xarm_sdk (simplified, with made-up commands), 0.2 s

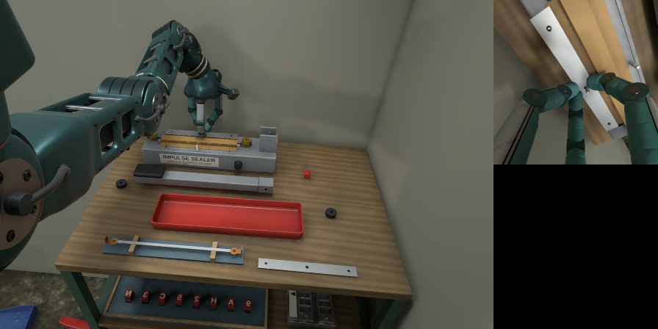R 679 -114 74, -7 1 -100, -43 90 4, 8, tips 0 -5 153, 21 12 153, -7 4 153. Base. Camera -88 -204 574, 78 -3 -63, 0 -100 4
arm.set_servo_cartesian([679.0, -113.9, 74.3, 177.8, -3.3, -154.2])
arm.set_gripper_position(46)
arm.move_thumb(0.0, -5.1, 152.6)
arm.move_index(20.9, 12.1, 153.2)
arm.move_middle(-6.6, 3.8, 153.5)
base.move(0.0, 0.0, 0.0)

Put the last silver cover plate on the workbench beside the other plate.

arm.set_servo_cartesian([679.1, -114.0, 77.1, 177.8, -3.2, -154.2])
arm.set_gripper_position(30)
arm.move_thumb(0.0, 12.3, 142.5)
arm.move_index(-1.3, -1.1, 140.3)
arm.move_middle(16.2, -9.1, 136.5)
base.move(-0.1, 0.0, 0.0)
